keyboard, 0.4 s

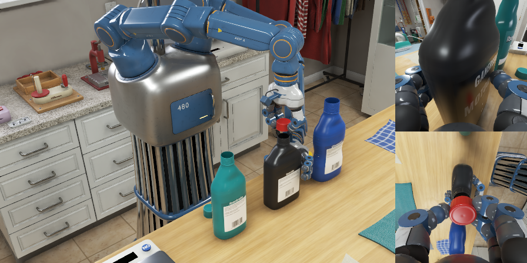R 195 597 1084, 0 100 0, -62 0 79, 28, tips 0 -26 115, 16 25 117, -15 25 117. L 212 763 1101, -27 9 -96, -96 0 28, 80, tips 0 54 116, 15 -49 118, -15 -49 118. Camera 1765, -3 49 87, 100 7 0

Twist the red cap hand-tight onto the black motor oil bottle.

R> x15 L> x6 index 0 5 0 middle 0 5 0
